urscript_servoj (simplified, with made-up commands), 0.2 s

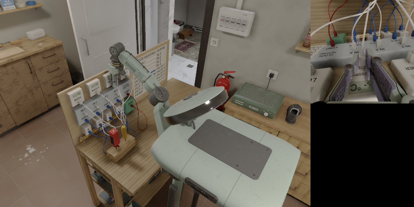R joints 45 118 -69 47 100 -113 16, 813 -171 1153, 18 5 -98, 10 99 7, 15. Torso joints 593. Base. Camera -141 588 1919, 50 -61 -62, -77 -63 1
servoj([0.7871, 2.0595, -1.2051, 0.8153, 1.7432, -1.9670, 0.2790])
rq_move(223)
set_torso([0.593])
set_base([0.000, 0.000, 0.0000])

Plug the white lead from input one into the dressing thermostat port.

servoj([0.7659, 2.0567, -1.2039, 0.7625, 1.7312, -1.9772, 0.1615])
rq_move(254)
set_base([0.000, 0.000, -0.0002])
